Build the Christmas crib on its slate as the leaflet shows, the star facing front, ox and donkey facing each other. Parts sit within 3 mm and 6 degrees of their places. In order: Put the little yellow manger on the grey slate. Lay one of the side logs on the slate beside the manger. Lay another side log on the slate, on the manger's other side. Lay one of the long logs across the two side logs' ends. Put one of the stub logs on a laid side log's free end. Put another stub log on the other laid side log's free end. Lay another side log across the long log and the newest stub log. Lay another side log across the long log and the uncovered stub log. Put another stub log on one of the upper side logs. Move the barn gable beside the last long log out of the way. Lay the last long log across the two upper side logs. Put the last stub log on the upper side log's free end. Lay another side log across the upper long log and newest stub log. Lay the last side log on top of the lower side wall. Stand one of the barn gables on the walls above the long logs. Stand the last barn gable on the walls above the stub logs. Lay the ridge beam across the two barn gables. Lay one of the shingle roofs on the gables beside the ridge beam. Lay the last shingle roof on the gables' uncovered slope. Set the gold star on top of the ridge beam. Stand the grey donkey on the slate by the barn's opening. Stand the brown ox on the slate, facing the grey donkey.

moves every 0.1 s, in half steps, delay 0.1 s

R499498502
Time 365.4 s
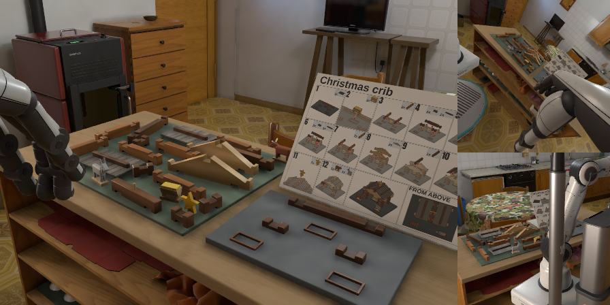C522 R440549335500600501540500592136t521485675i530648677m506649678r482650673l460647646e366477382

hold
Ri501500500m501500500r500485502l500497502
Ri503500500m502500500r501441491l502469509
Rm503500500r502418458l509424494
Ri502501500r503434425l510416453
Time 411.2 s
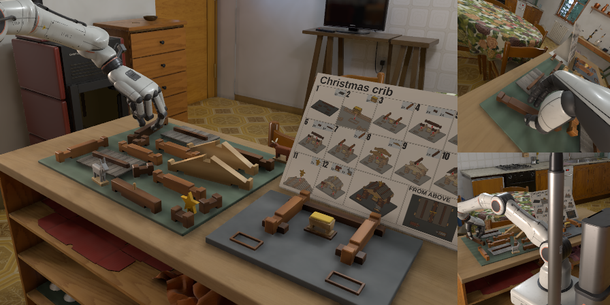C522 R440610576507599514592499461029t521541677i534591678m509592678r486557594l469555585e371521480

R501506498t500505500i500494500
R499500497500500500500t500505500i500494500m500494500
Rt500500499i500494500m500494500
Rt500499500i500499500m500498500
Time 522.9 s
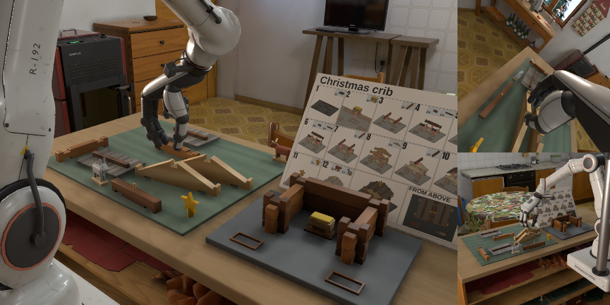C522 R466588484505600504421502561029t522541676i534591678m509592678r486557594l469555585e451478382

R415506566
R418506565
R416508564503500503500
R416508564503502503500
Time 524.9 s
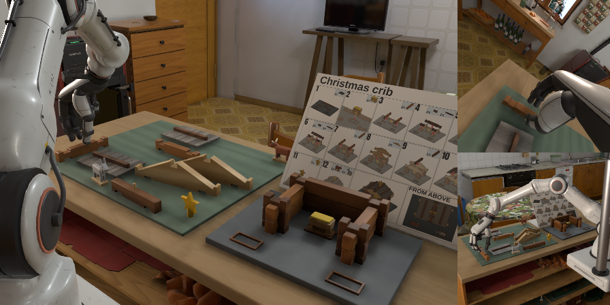C522 R399606536500600499422501563029t522541676i534591678m509592678r486557594l469555585e432505423

hold
hold
R502496496
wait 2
R502498496
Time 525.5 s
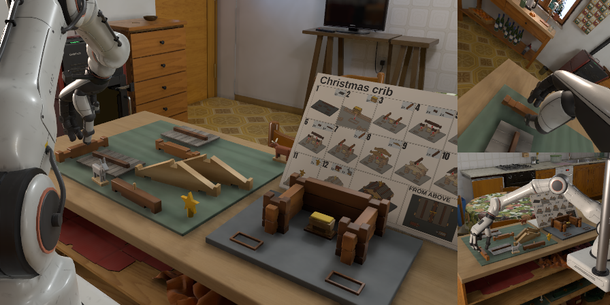C522 R400606536500600499422501563029t522541676i534591678m509592678r486557594l469555585e433505423

hold
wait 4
R501508498
R500518500
R499522497
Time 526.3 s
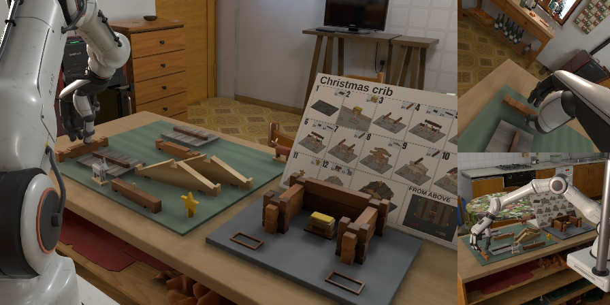C522 R400607536500600499422501563029t522541676i534591678m509592678r486557594l469555585e433505423

R499520497t500502500i500498500m500497500
R499514497t500504500i500496500m500495500
R501508498t500504500i500496500m500495500
Rt500504500i500496500m500495500
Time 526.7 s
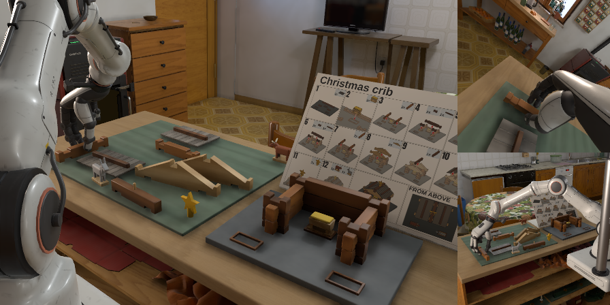C522 R400612536500600499422501563025t522543676i534589678m509589678r486557594l469555585e433507425

Rt499504500i500496500m500495500
Rt499500500i500496500m500495500
Rt500499500i500495500m500500499
Rt500504499i499500500m500498499l501500499
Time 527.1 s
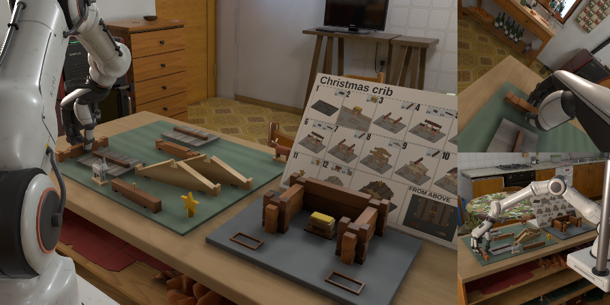C522 R400612536500600499422501563018t521546677i534585678m509584679r486557594l469555585e433507425

R502486496t501509498i499500499m500497499r500500497l501500497
R505472493t501513497i499498499m499495499r500500496l501501496
R522454483i499496498m499495497r500500496l501501496
R543446471i499495498m499494497r500500496l501501496
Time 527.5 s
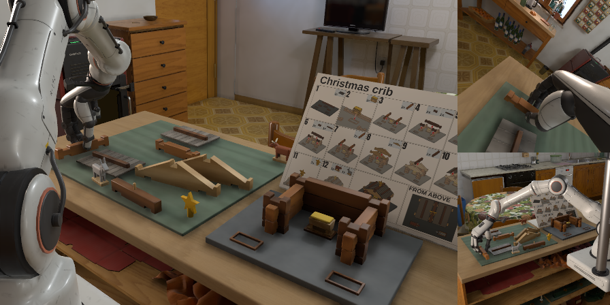C522 R400611536500600499422501563016t522547677i533585678m509584678r486557592l470555583e433506424

R564444458r500500496l501501497
R577452448i500495499m500494498r500501496l500501497
R583460444497498501500r500501496l500501497
R585466443
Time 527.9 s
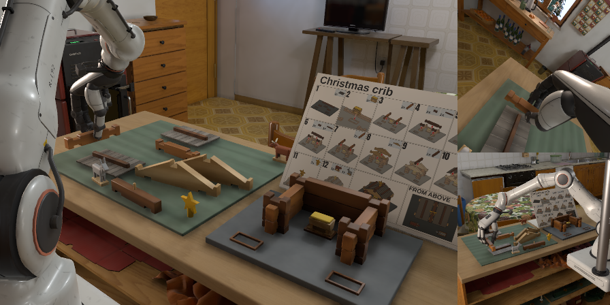C522 R412599528500600500422500563016t522547677i533585678m509584678r486557586l470557578e438496415

R588472442498498499500r500501496l500501497
R589474440
R589478440t500510498r499501497l500501497
R589480440
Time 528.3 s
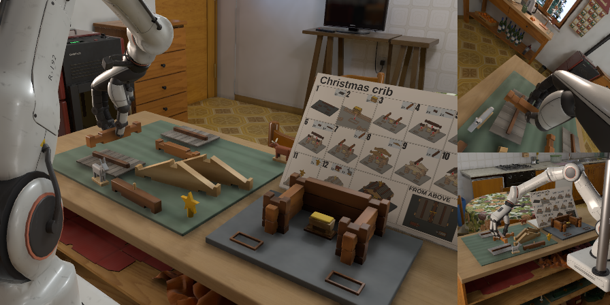C522 R431593516499600501422499562016t522547677i534585678m509584678r486558582l469559574e444488405

R588482442t500510497r499502499
R588482442
R591482439496498498500
R591484439
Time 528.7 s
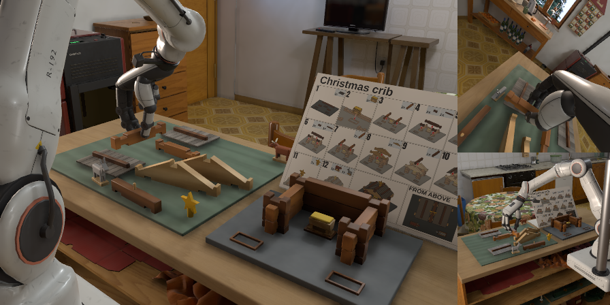C522 R449589504499600501422499562016t522547677i534584678m509584678r485560580l469559572e450484396

R591486441
R589488440
R589488440
R589490440497498501500
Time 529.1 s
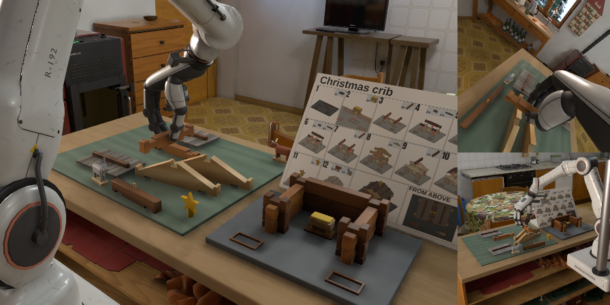C522 R469586491499600501421499562016t522547677i534584678m509584678r485560580l469559572e454482390

R591492439
R591494441
R589494440496498498500
R591494441
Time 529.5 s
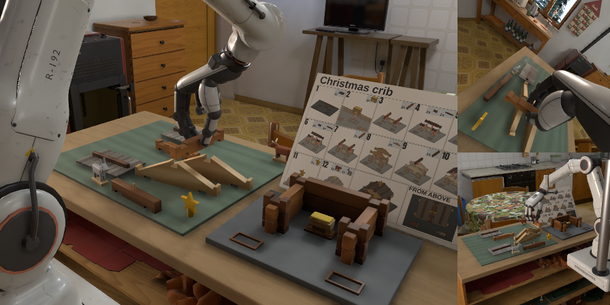C522 R487584479498600501421498561016t522547677i534584678m509584678r485560580l469559572e460481386

R591496441
R591498439
R589500440
R589502440
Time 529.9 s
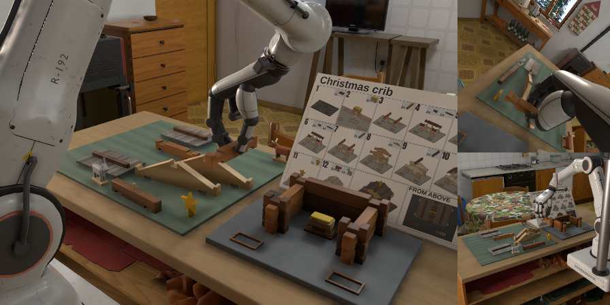C522 R507583466498600501420498560016t522547677i534584678m509584678r485560580l469559572e467483384

R588506442498498499500
R588510442
R577518448
R561522459
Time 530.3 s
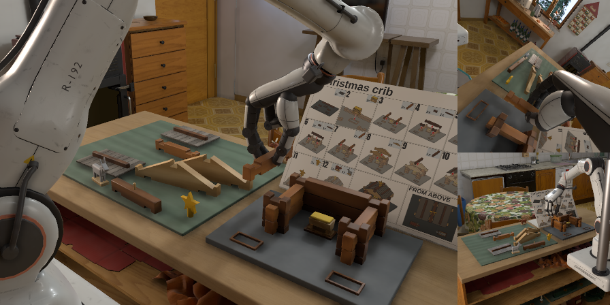C522 R525585454498600501420498560016t522547677i534584678m509584678r485560580l469559572e476487382

R534522476
R513518490
R502510496
hold
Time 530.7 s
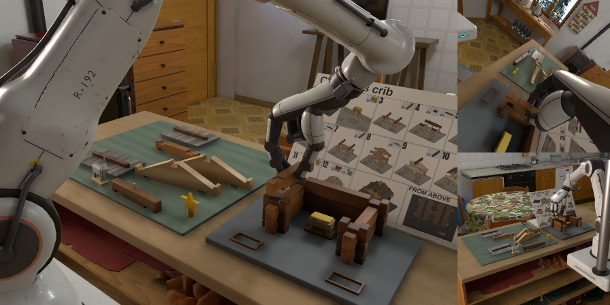C522 R534589448498600500420498560016t522547677i534584678m509584678r485560580l469559572e482490382

hold
hold
hold
R498498499t499510498r500501499
hold
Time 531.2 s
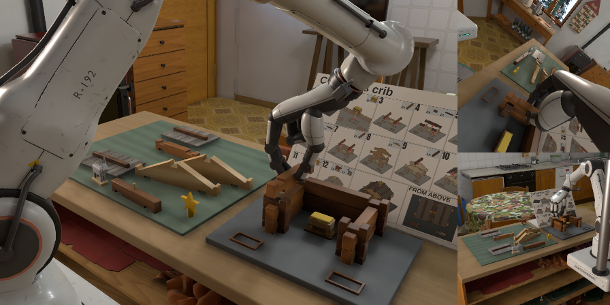C522 R534590448499600500420499560016t522547677i534584678m509584678r485560580l469559572e482490382

R497498501
hold
hold
R499498497
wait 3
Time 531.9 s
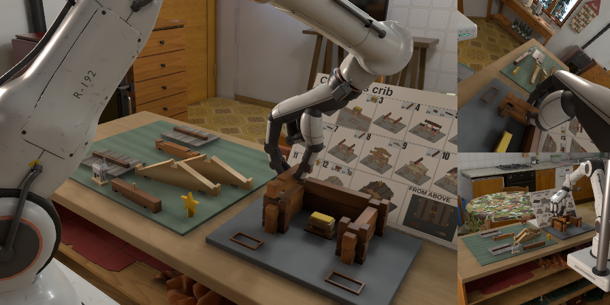C522 R534590448499600500420499560016t521547677i534584678m509584678r486561579l469559572e482490382

hold
R496500498500498496500
R494500498499498491500
R494504499
R496510498499500497500
R501514498
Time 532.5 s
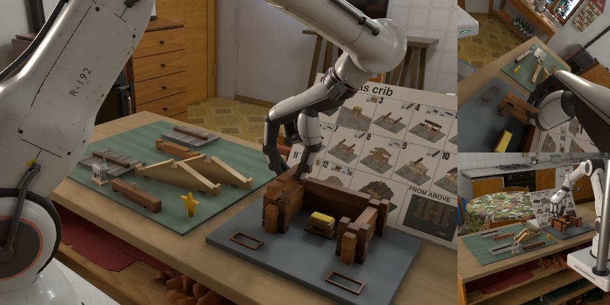C522 R534590448503600499419502559016t521547677i534584678m509584678r486561579l469559572e480489382

R499514497
R498512499
R498512499t500508498i499497499m500495498
R500508500t500503499i500499499m500498499
